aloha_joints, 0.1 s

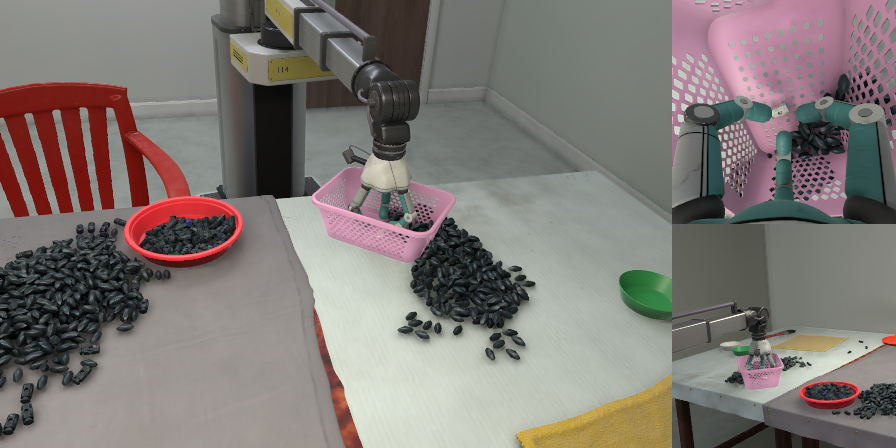R joints 7 176 177 0 -90 -92, 838 -96 29, 0 0 -100, 8 100 1, 29, tips 0 -23 133, 19 11 132, -20 11 133. Torso joints 515. Camera 1637 -589 613, -76 38 -53, 42 91 5
[0.123, 0.176, 0.177, 0.005, -1.567, -1.610, 0.21, 0.000, -0.023, 0.133, 0.019, 0.011, 0.132, -0.020, 0.011, 0.133, 0.515]

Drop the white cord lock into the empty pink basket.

[0.122, 0.176, 0.177, 0.005, -1.567, -1.610, 0.21, 0.000, -0.022, 0.133, 0.019, 0.012, 0.132, -0.020, 0.012, 0.133, 0.519]
